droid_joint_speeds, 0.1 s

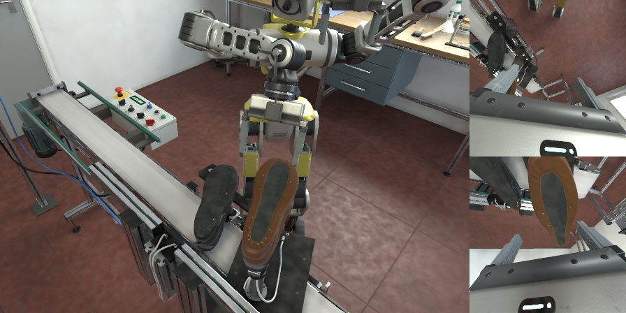R joints 121 18 -109 69 96 -83 68, 595 -130 390, 41 -15 -90, 35 94 0, 110. L joints 141 21 -91 79 136 -114 67, 343 77 549, 0 0 -100, 0 100 0, 110. Torso joints 460. Camera 1134 -218 842, -76 2 -65, 2 100 1

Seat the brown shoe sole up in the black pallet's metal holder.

[-0.01, -0.01, 0.00, -0.02, -0.01, 0.01, -0.01, 0.00, 0.00, 0.00, 0.00, 0.00, 0.00, 0.00, 0.00, 0.00, 0.000]
